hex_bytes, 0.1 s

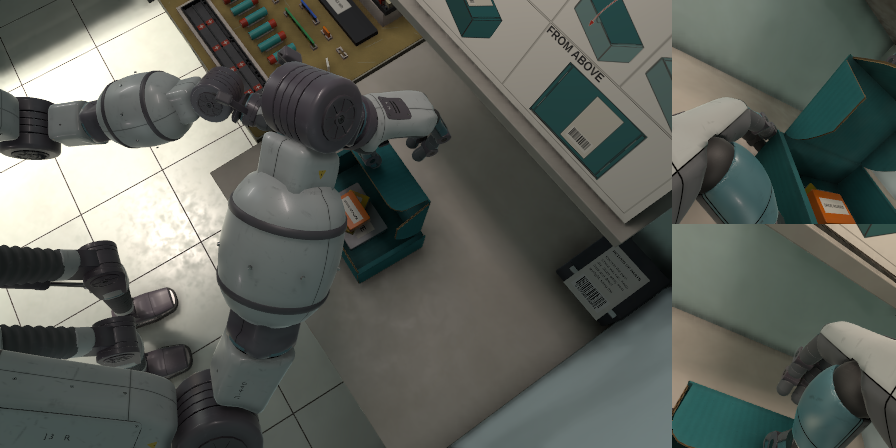R 43 702 361, -1 100 0, 94 1 34, 44, tips 21 26 153, 29 90 155, 6 90 154. L -69 889 431, 47 36 -81, -87 0 -50, 119, tips 21 15 150, 31 -137 150, 6 -135 152. Base. Camera 934, -6 94 33, 100 6 0

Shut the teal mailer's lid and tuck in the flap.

7F47998848337FF802A0C80080080080080080080080080080080080080080080006A800800800800800800800800800800800800
